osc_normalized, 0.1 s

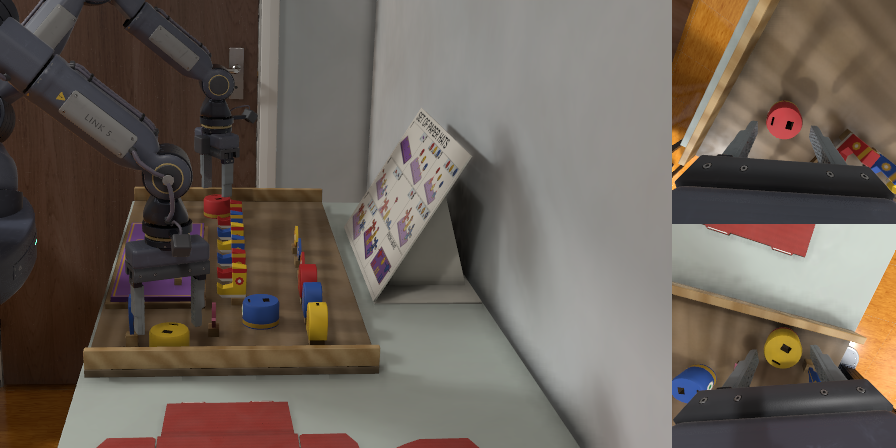R 442 -374 64, 0 0 -100, -94 -34 0, 74. L 509 320 75, 0 0 -100, 50 -86 0, 74. Base. Camera 515 -1694 631, 12 95 -30, 99 -11 4

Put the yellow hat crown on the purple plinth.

[0.000, 0.001, -0.041, 0.000, 0.000, 0.000, -0.35, 0.000, 0.000, 0.000, 0.000, 0.000, 0.000, -0.35, 0.000, 0.000, 0.000]
